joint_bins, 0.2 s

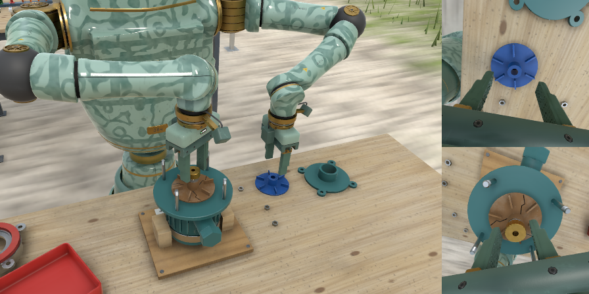R joints 104 12 -95 93 -117 105 17, 458 -3 194, 0 -1 -100, 50 -87 0, 42. L joints 100 61 -115 129 100 -85 4, 369 259 78, 1 0 -100, 100 -1 1, 64. Torso joints 310. Base. Camera 1072 -221 720, -74 34 -58, 39 92 4

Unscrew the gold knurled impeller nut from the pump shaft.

120 129 137 129 116 139 210 97 128 128 128 128 128 128 128 147 128 128 128 128
